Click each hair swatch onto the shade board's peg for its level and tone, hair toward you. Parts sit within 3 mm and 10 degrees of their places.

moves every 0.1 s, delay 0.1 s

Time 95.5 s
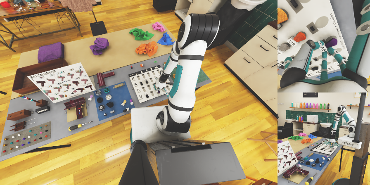C564 R549709364497600498411496454023t500486648i612463629m510518646r488521648l388463629e549549334

R500505499
R500505499
R501507499
R501509499
R501513500
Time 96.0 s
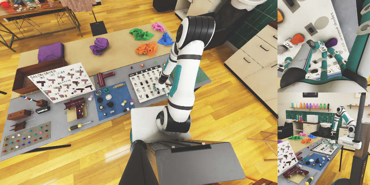C564 R549712364497600498411496454023t500487648i612463629m509518646r488521648l388463629e549552337

R501516500
R501516500
R501513500
R500507499
R500501499
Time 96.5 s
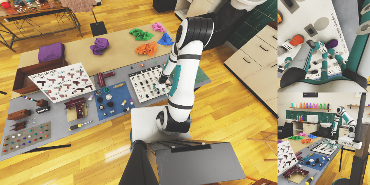C564 R549714365496600498411496454023t500488647i612463629m509520644r489522647l388463629e549553339

R500498499
R500496499
hold
hold
hold
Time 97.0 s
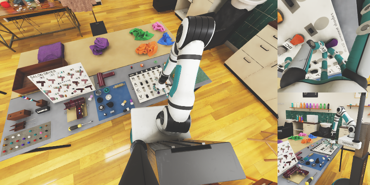C564 R549713364497600498411496454023t500487647i612463629m509519645r488522648l388463629e549552337

Rt500498497m505507499r498503500
Rt500488498r497504500
Rt500488498m505507499r496505500
Rt500487497m506508500r497504500
Rt500487501m503502501r499500500
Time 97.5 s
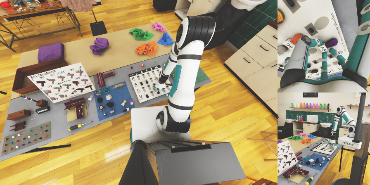C564 R549712364497600498411496454038t500477645i612463629m513525644r485526648l388463629e549551337

Rt500493502m502499502r499497499
Rt500497503m501496502
Rt500501501
hold
Rt500501500r499499500
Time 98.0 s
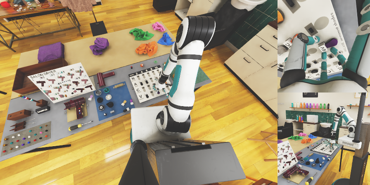C564 R549712364497600498411496454044t500469647i612463629m517524646r484524647l388463629e549551337

Rm500499500
hold
R501498500
R501493500
R502488499
R506481499500501500500r500499499
R512477501500503500500
R527480505500508500500
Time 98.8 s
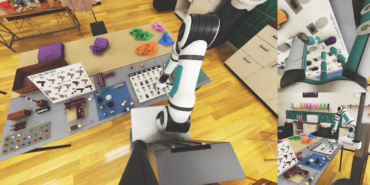C564 R550707364497600498411497454043t500469647i612463629m517523646r483523647l388463629e549548333

R542487507500513500500
R553493509500516500500
R558497509500517499500
R560499510501518499500
R560499510501518499500
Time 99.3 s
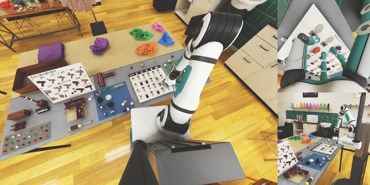C564 R572701368497600499403497477042t500469647i612463629m517523646r483523646l388463629e561546328

R560499510500518499500
R560499510500518498500
R560500510500518498500
R559500510500518499500
R559500510500518499500
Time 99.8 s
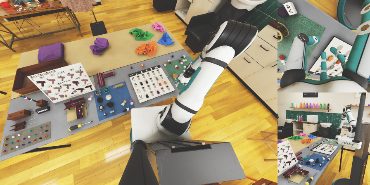C564 R605701374498600500401498511042t500469647i612463629m517523646r483523646l388463629e577552328

R558500510500518498500
R550502508500515498500
R539504506500512499500
R524505504500508499500
R513505502500504499500
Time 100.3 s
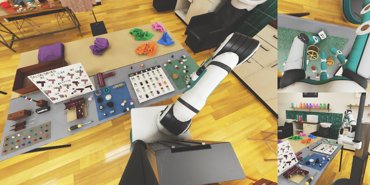C564 R631702379499600500407499538042t500469647i612463629m517523646r483523646l388463629e590563329

R505503500
hold
hold
hold
hold
hold
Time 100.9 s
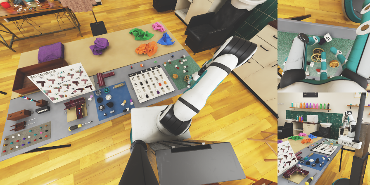C564 R637704380500600500410500543042t500469647i612463629m517523646r483523646l388463629e592565329

hold
R498499500
R497498500
hold
R499499499
hold
R499500499
R496507496500501500500
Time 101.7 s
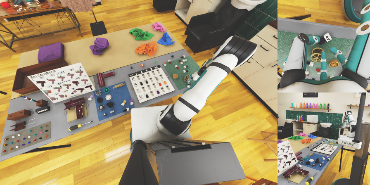C564 R636704381500600500410500543042t500469647i612463629m517523646r483523646l388463629e592565329

R493515493500502500500
R493520494
R495519496
R498515497
R499510498
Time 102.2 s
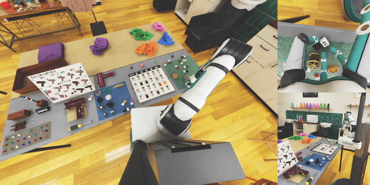C564 R634713378500600500410500544042t500469647i612463629m517523646r483523646l388463629e593569331

R499506499
R499503499
hold
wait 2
R500499499
R501499499
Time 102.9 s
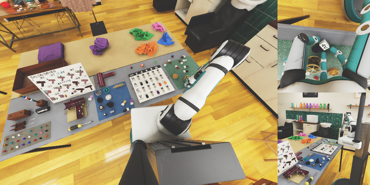C564 R634716378500600500410500544042t500469647i612463629m517523646r483523646l388463629e594571332

R501499499
hold
R500499499
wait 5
R499498500
hold
hold
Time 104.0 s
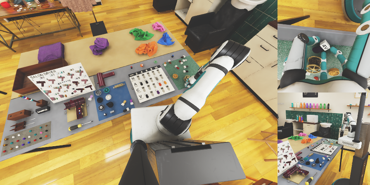C564 R635716378500600500410500545042t500469647i612463629m517523646r483523646l388463629e594571332

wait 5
Rt500513502m495492501r506493501
Rt500519498m492489497r508489497
Rt500521496m491488496r509488496
Rt500526488m490486492r510487493
Rt500526488m490484490r510486492
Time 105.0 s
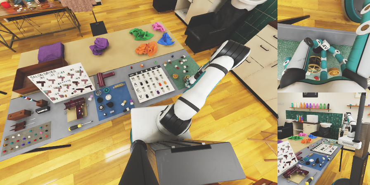C564 R635716378500600500410500544024t500482648i612463629m512519647r489516645l388463629e594571332

Rt500526486r509485490
Rt500527485
R500499499
Rr508483490
Rt500525485m491481489r508482489
R499499499
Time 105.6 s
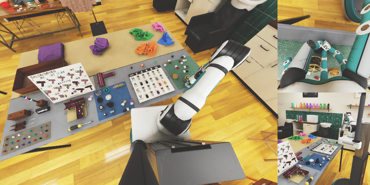C564 R635716378500600500410500545023t500486649i612463629m512521647r490517646l388463629e594571332

hold
R499498499
R499493499
R499487499500501500500
R496479498500503500500
R490473497500506500500
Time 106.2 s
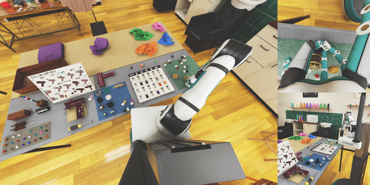C564 R635713378500600500411500545023t500486649i612463629m512521647r490517646l388463629e594569331

R476473495500514500500
R461477492500524500500
R449486489500533500500
R441493487500539500500
R439498487499540501500
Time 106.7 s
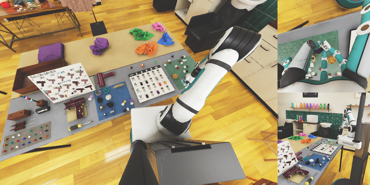C564 R616701375501600500437500578023t500486649i612463629m512521647r490517646l388463629e583556327

R440499487500539501500
R441499487500539500500
R441499487500539500500
R443499487500539501500
R444499488500538501500
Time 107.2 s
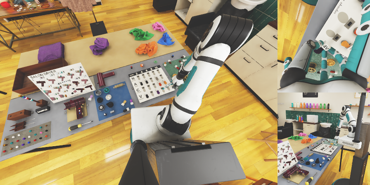C564 R584701368501600500506500600023t500486649i612463629m512521647r490517646l388463629e567547327

R444500488500538501500
R444500488500538501500
R444499488500538501500
R444499488500537501500
R447500489500536502500
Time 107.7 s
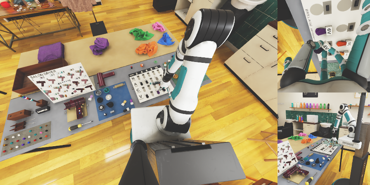C564 R553701362501600499569500572023t500486649i612463629m512521647r490517646l388463629e551543327

R454501491500532502500
R463501492500525501500
R475502495500517501500
R486502497500510501500
R495501498500505501500
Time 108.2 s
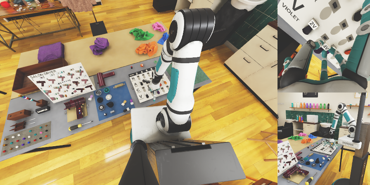C564 R533702357500600499594501534023t500486649i612463629m512521647r490517646l388463629e538542326

hold
hold
hold
hold
hold
hold
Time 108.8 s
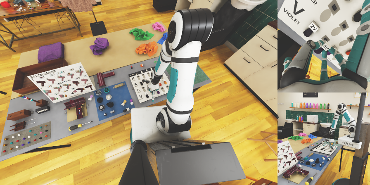C564 R532702357499600499595501531023t500486649i612463629m512521647r490517646l388463629e537542327

R502500499
hold
hold
R501507499
R501514499499500500500
R501516500
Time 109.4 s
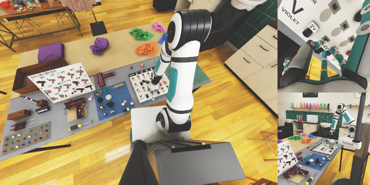C564 R533705357499600499595501531023t500486649i612463629m512521647r490517646l388463629e537543328

R501513500
R501510499
R501506499
R501505499
R501505499
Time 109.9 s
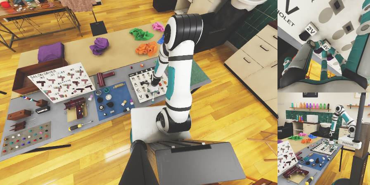C564 R533711357499600498595501531023t500486649i612463629m512521647r490517646l388463629e536549334

R501507500
R500509500
R500512499
R501515499
R500514499
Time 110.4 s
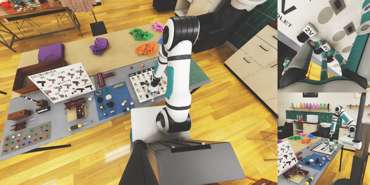C564 R533713358499600499595501531022t500486649i612463629m511521646r491517645l388463629e536551337

hold
R501507499
R501501499
R500498499
R501496499
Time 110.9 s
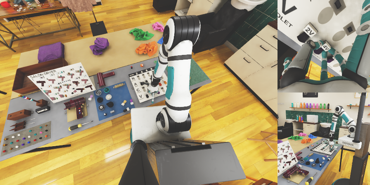C564 R533713358499600499595501531023t500486648i612463629m511521646r491518645l388463629e536551336

hold
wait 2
Rt500497497m504506500r495507499
Rt500488498m506508499
Rt500488498r495507499
Rt500488497r494508500
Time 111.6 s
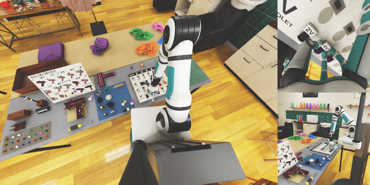C564 R533712357499600498595501531030t500482647i612463629m514524646r488520644l388463629e536550335

Rt500487500m501499501r497502502
Rt500493501m500496501r498499502
Rt500498502m499495501
hold
Rt500502500
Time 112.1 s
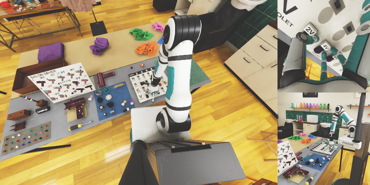C564 R533712357499600498595501531046t500467647i612463629m517525647r483524646l388463629e536550335

Rm500499500
Rt500501500
hold
R500498499
R500493499
R500487499500499500500
R494480497500494500500
R486477493500486500500
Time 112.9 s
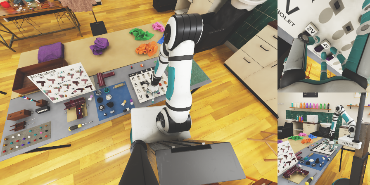C564 R533709357499600498595501531043t500469647i612463629m517523647r483524646l388463629e536548333

R473481488500474500500
R462488484500463500500
R453494480500455500500
R449497479500450501500
R447499478500448501500
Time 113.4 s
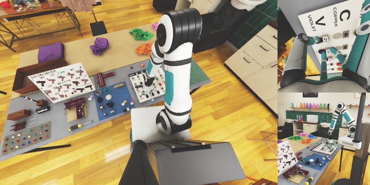C564 R516701351501600499565501576043t500469647i612463629m517523647r483524646l388463629e526541323

R447499477500448501500
R447499477500448501500
R446499478500448501500
R446500478500448501500
R448501478500450502500
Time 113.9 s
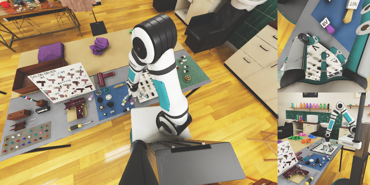C564 R487701339502600500473501596043t500469647i612463629m517523647r483524646l388463629e509542313

R456503481500457502500
R465504485499465501500
R477505490499476501500
R487506494500487501500
R494503498500494501500
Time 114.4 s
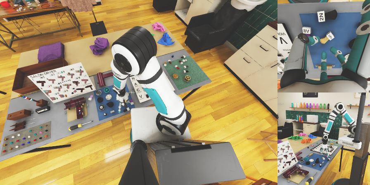C564 R466703330501600500415501553043t500469647i612463629m517523647r483524646l388463629e497546307

hold
hold
hold
hold
R499508496
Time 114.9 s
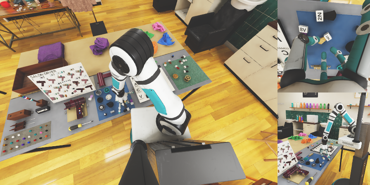C564 R464704329500600500412500548043t500469647i612463629m517523647r483524646l388463629e496547307

R496516492
R496519492
R497518495
R500515498
R501511499
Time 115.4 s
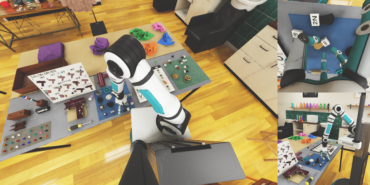C564 R462712327500600500413500548043t500469647i612463629m517523647r483524646l388463629e490552309

R501506499
R501502499
R501500500
hold
hold
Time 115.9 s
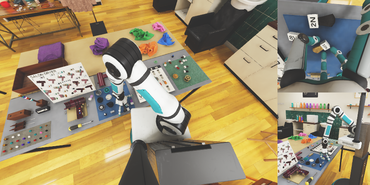C564 R462715327500600500413500549043t500469647i612463629m517523647r483524646l388463629e488555310

hold
Rt500513502m495492501r505492501
Rt500519498m491488496r508488497
Rt500522495m491487495r509488496
Rt500526488m489485491r510486493
Rt500526487m490484490r510486491
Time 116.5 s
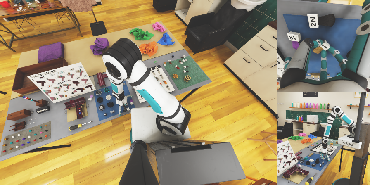C564 R462715327500600500413500549023t500482648i612463629m512518647r489516646l388463629e488555310

Rt500527486r510485490
Rt500527484m491482489r509484489
hold
Rr508482489
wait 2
R501493499
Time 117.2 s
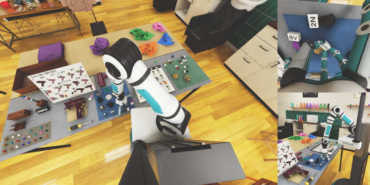C564 R462715327500600500413500549023t500485648i612463629m512520648r490517646l388463629e488555310

R501486500
R504478502500502500500
R508473506500505500500
R518474518500513500500
R529479530500520500500
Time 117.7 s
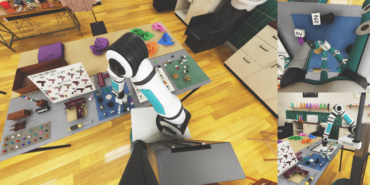C564 R463707328500600500414500552023t500485648i612463629m512520648r490517646l388463629e494549308

R539487540500526500500
R543494546500530500500
R545499548500532499500
R546500548500532499500
R546500547501532499500
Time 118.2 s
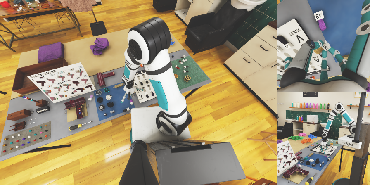C564 R483701350500600500449500586023t500485648i612463629m512520648r490517646l388463629e509545318

R546499547501532500500
R545499548501532500500
R545499548500532499500
R545500548500532499500
R546500548501532499500
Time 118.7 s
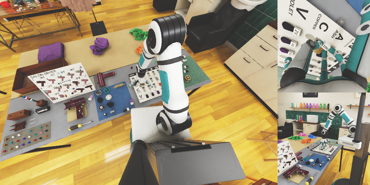C564 R507701376500600499507501600023t500485648i612463629m512520648r490517646l388463629e523548330

R546499547501532499500
R545499547501532500500
R545499547501532500500
R545499548500531500500
R545499548500531499500
